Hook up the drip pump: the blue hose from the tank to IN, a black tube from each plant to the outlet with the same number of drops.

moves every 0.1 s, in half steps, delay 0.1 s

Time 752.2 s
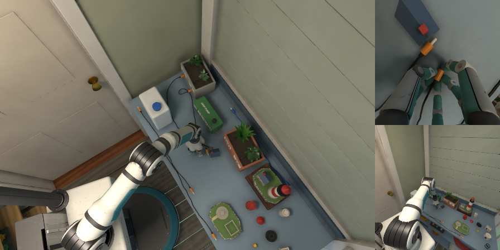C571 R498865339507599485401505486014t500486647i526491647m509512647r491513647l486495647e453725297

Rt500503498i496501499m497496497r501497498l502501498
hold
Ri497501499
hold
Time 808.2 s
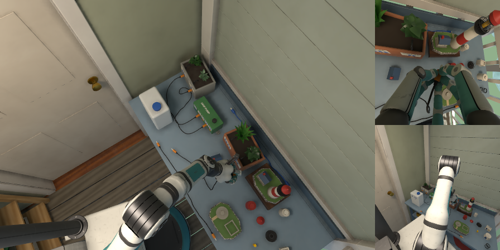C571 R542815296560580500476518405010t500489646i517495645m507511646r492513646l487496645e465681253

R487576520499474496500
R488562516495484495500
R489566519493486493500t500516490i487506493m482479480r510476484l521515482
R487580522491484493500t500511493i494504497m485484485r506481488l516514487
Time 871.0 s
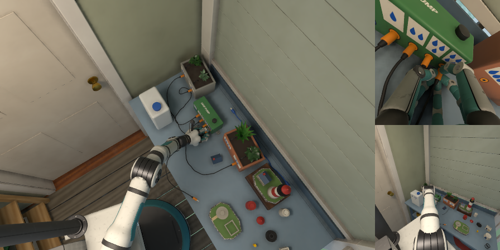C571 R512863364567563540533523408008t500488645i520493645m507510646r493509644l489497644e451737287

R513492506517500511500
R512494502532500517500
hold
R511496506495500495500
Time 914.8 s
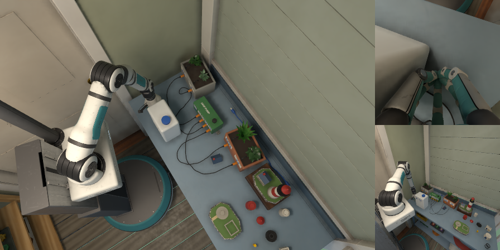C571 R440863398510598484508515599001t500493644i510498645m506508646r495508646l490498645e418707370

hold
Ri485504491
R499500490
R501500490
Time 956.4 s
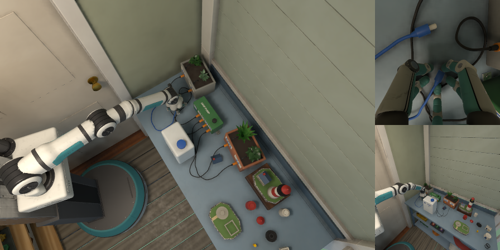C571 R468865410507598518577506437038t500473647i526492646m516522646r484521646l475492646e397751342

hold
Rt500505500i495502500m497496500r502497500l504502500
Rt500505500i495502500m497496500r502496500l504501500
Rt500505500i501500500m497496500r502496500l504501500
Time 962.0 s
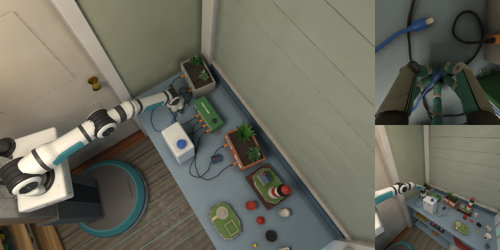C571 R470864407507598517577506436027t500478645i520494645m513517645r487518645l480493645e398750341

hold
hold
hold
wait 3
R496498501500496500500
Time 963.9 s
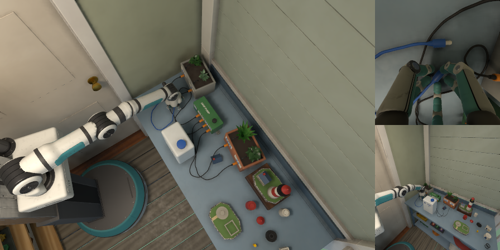C571 R465864415501598518593506463034t500475646i523493646m515520646r485520646l476492646e394761342

hold
hold
hold
hold
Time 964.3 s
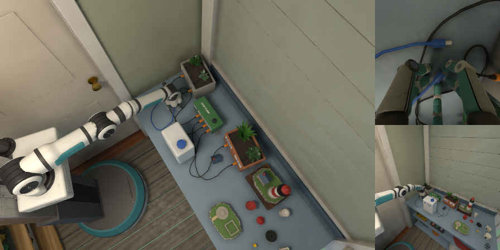C571 R465864415501598518593506463038t500473646i525491647m516522647r484522646l474492647e394761342

R496490497
R497482495500502500500
R503472490502510498500
R512466484502520500500
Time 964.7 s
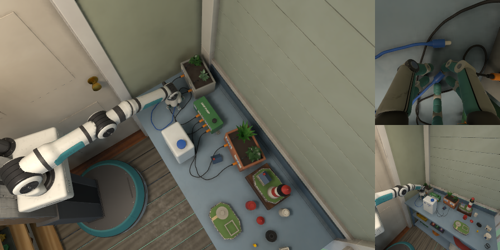C571 R465862415501598518592506461038t500473646i526491647m516522647r484522646l474492647e396753343

R526460475500526500500
R531464470498526500500
R519472479500518500500
R505484491500510500500
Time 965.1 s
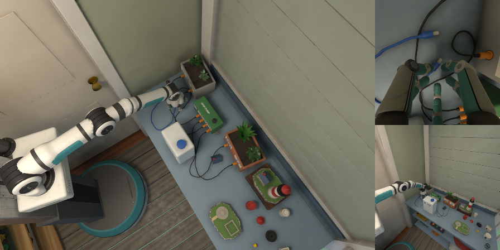C571 R471855411505598518585506447038t500473646i526491647m516522647r484522646l474492647e398747342

R498490498500506500500
R496496497
hold
hold
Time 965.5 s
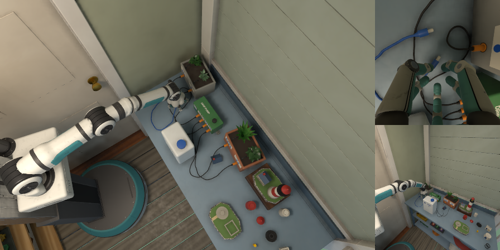C571 R471854410505598517582506442038t500473646i526491647m516522647r484522646l474492647e398744341

hold
R489512504500502498500
R482528510500504498500
R485538508
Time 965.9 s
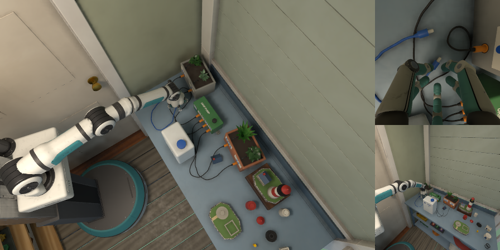C571 R470857411506598517581505441038t500473646i526491647m516522647r484522646l474492647e397747342

R494536501
R497526495502500500500
R499516496
R498508498
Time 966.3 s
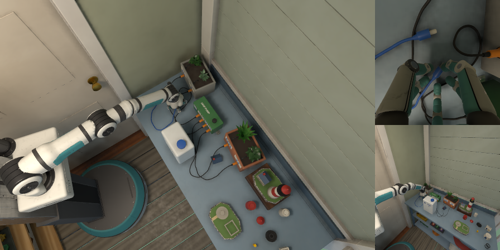C571 R469863412506598518581506441038t500473646i526491647m516522647r484522646l474492647e396755342

R496506497
R496502497
R497504495
R497504495i499501499
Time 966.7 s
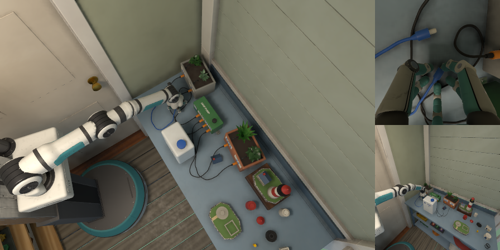C571 R469865412506598518581506441038t500473646i527491647m516522647r484522646l474492647e396757342

R497504493
hold
hold
hold
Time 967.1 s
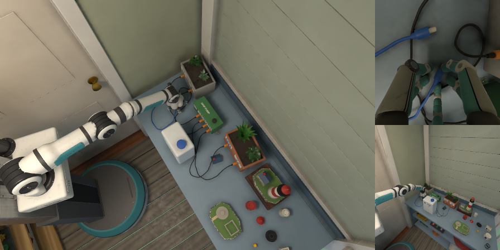C571 R469865412506598518581506441037t500473646i526492646m516522647r485522646l475491646e396758341

Ri499500500r499500501
hold
Rt500502500i498500500m499498500r500500501l500501501
Rt500505500i496501500m497496500r502497501l503502501
hold
Rt500505500i496502500m497496500r502496500l504502500
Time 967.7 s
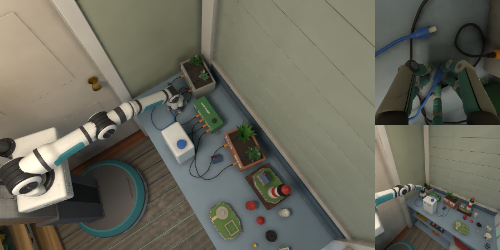C571 R469865411506598518581506441033t500476647i524492646m515520647r486520646l477492647e396758341

Rt500505500i496502500m497496500r503496500l505502500
Rt500505500i501500500m497496500r503496500
Rt500505500i501500500m497496500r500501500l505502500
Rt500505500m497495500r500501500l501501500
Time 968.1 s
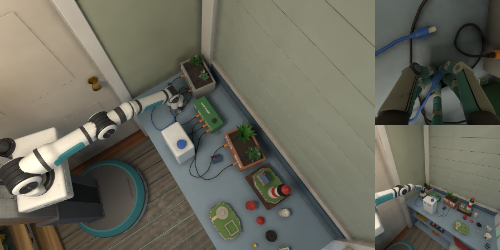C571 R469865411506598518581506441022t500482647i522492647m511515647r488517647l482493647e396758341

Rt500505500m496495500r499501500
Rt500501500m496495500
Rt500502499i497501499m497497498r502497499l504502499
Rt500502498m498497497l504502498
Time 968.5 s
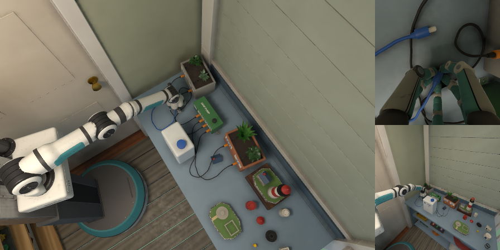C571 R469865411506598518581506441019t500485647i523493646m509513648r488517647l482494647e396758341

hold
hold
hold
R496494497t500504498i494502498m496494496r503495497l506502497
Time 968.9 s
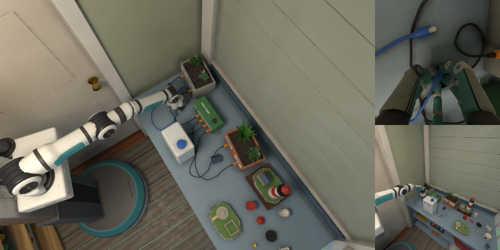C571 R469865411506598518581506441019t500485646i523493646m509513647r488517646l483494646e396758341

R496488497t500512494i484505492m490485489r510486491l517506491
R496482497t500520487i474509483m483475479r516476482l527509481
R497478495t500524483i469510478m479471472r519472476l532511475
R499474496i470510478l530512476
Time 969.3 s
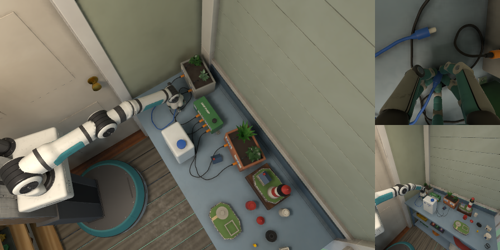C571 R469863412506598518581506441015t500486646i520493645m509512646r490515645l487494645e396752342

R499472496r517474478l528512477
R498468498i477508483m485468472r514481483l524511480
R498470498t500520487i480507486m487470475r513484486l521511483
R498480498t500515491i486505492m491474482r509489492l515509489
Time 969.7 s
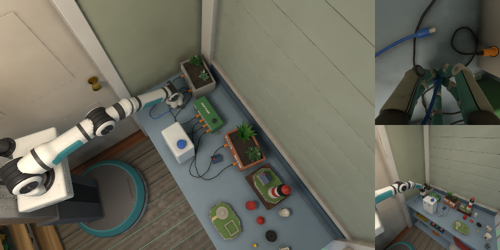C571 R469858411506598518581506441010t500488645i515495643m505514645r492510643l490495643e397747342

hold
Rt500516490m491473481
Rm492473481l515510489
hold
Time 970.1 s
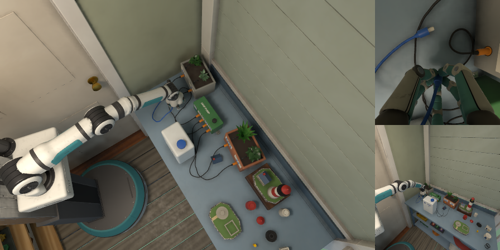C571 R469856412506598518581506441011t500487645i516495643m506513646r492510643l490495644e397745342

hold
R493478493500502500500i485505491m492472480
R490460488502506500500
R484452482504512499500t500518488i484506489m491470478r509488490l516511487
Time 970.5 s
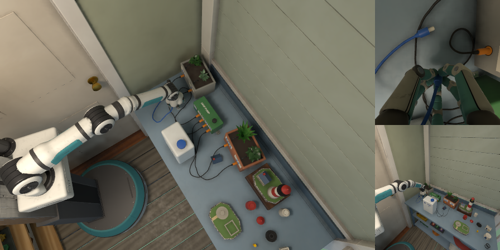C571 R469854411506598518580506440011t500487645i516495643m506513646r493511643l490495644e397738343

R478458473507518497500i483506489m491470477r510487490l517511487
R470458467509522495500t500519487m491469476l517511486
R465458461511524494500i482507488m491468475r510486489
R462456456514526490500t500520487m490468475l518512486
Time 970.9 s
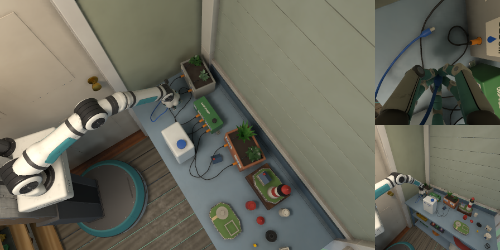C571 R465846406511597522572507431010t500487645i515494643m507513646r493511643l490495644e396722341

R455456451514530488500t500520486i481508487m490467474l518512485
R447456448516530486500t500522484i479508485m489466472r511484487l520512483
R439456447517530482500t500524483i476509483m488465470r513482485l522513481
R433460446517530480500m488464469
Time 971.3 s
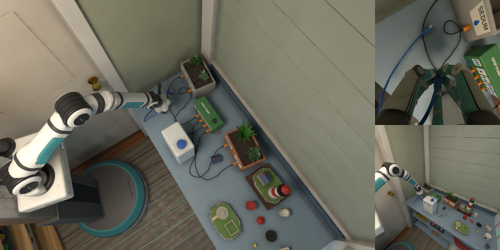C571 R454835395528591529555510417010t500488645i515494643m507513646r493511643l490496644e387695335

R427466447519528481500r512482485
R425472445521524481500t500523483
R425478449519522481500
R425482457517518480500
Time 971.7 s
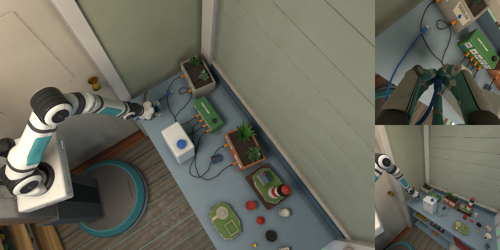C571 R441828386545582534540515410010t500488645i515494643m507513646r493511643l490496644e380685334

R429486461515514482500i476510482m489463468r511483486l521513482
R438488469514510484500
R449490474512506486500
R459494478508504489500
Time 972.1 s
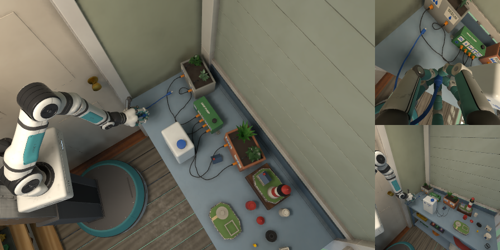C571 R426825378560571538533522408010t500488645i515494643m507512646r493511643l490496644e373681336

R468494483505502491500
R483496489
R495498495m489462467r511483487l520513483
hold
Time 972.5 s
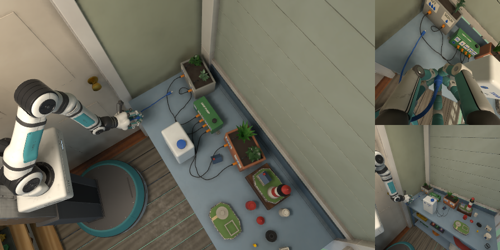C571 R419823375565565540533523408010t500488645i515494643m507512646r493511643l490496644e370682339

hold
hold
hold
B501497500
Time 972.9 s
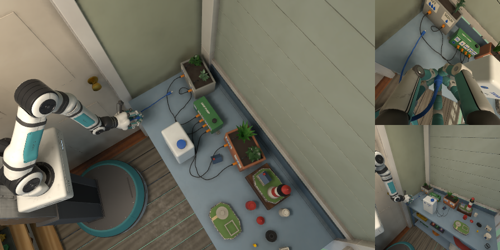C571 R419824375565565540533523408010t500488645i515494643m507512646r493510643l490496644e370682339

Rt500524482i476511482m489462466r510484488 B502490500
B505479500
B508468500
R501498492502500500500 B510458500
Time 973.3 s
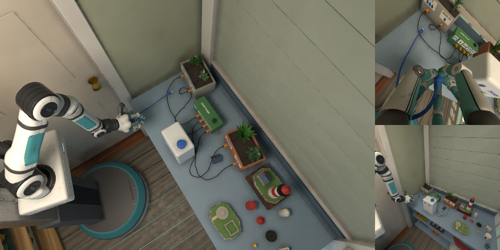C571 R423823368565565540533523408010t500488645i515494643m507512646r493511643l490496644e375682332

B512450500
B514444499
Ri476512482l520512484 B515440499
B515437500
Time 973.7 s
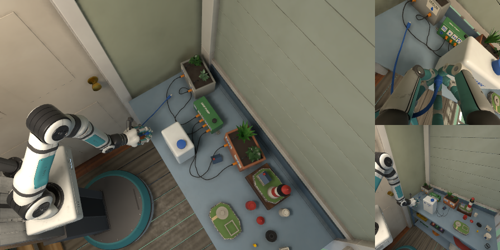C571 R437824347565565540532524408010t500488645i515494643m507512646r493511643l490496644e388682311

B515436500
B515438500
B515442500
B513447500
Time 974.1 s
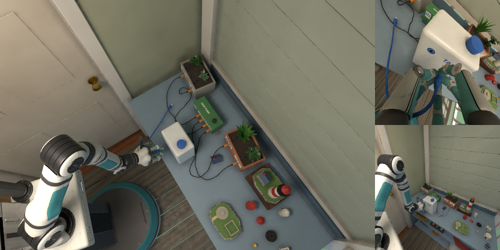C571 R452823323565565540532524408010t500488645i515494643m507512646r493511643l490496644e403682287

Rt500522484i474509480m481471473r515478479l527510477 B511454499
B509463499
B507473500
B504484500
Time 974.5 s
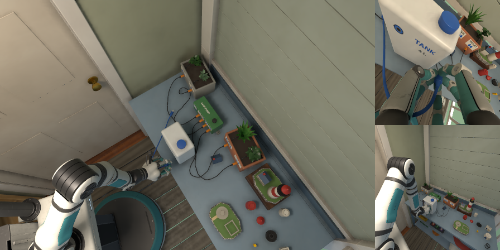C571 R461823309565565540532524408010t500488645i515495643m506513646r493510643l490495644e411682275

hold
Rt500517489i481506487m487476481r511484487l520508485
Rt500515491i483506489m488478483r510486489l518508487
hold
